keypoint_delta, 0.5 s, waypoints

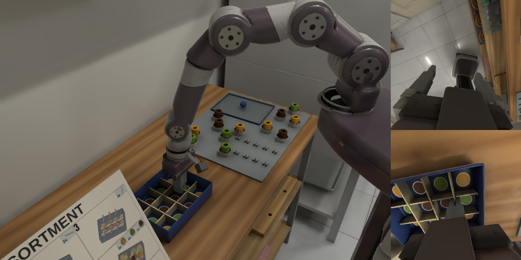R -45 696 718, 0 100 0, 56 0 83, 2. L 203 460 177, 0 100 0, -40 0 91, 94. Base. Camera 727, 0 56 83, 100 0 0

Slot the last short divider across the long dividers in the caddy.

R500503500494500490508500510 L499500500500500500500500500 B500500500
